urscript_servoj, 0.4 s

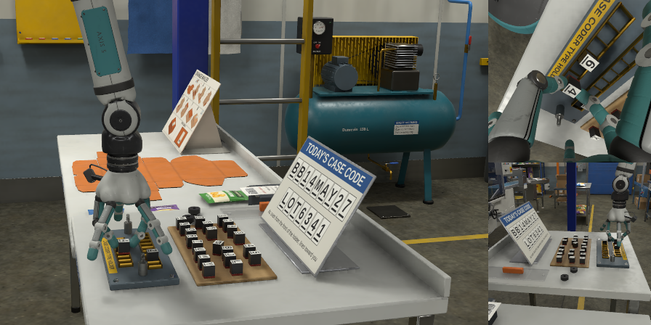R joints 14 44 123 0 12 9, 453 -98 49, 0 0 -100, 92 -40 0, 86, tips 0 -18 146, 111 -36 130, 10 14 147, -69 95 129, -111 -36 130. Torso joints 863. Base. Camera 178 -1453 563, 35 90 -25, 93 -35 2
servoj([0.2471, 0.7759, 2.1425, 0.0036, 0.2173, 0.1590])
rq_move(116)
set_thumb([0.000, -0.018, 0.146])
set_index([0.111, -0.036, 0.130])
set_middle([0.010, 0.014, 0.147])
set_ring([-0.069, 0.095, 0.129])
set_little([-0.111, -0.036, 0.130])
set_torso([0.863])
set_base([0.000, 0.000, 0.0000])

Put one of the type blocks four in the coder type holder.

servoj([0.2472, 0.8150, 2.1250, 0.0039, 0.1957, 0.1588])
rq_move(141)
set_thumb([0.000, -0.014, 0.144])
set_index([0.112, -0.037, 0.129])
set_middle([0.007, 0.006, 0.143])
set_little([-0.112, -0.037, 0.129])
